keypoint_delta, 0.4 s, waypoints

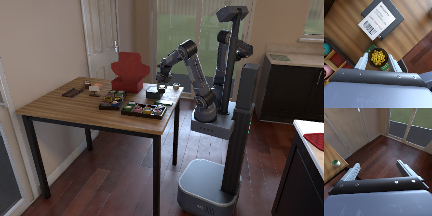R 593 481 2036, -43 50 75, 87 0 50, 110. L 9 629 1694, -15 94 30, 89 0 45, 57. Base. Camera 758, 1 43 90, 100 -2 0

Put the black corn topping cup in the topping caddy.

R500500500500500499500500499 L427525364489501499504501497 B500500500
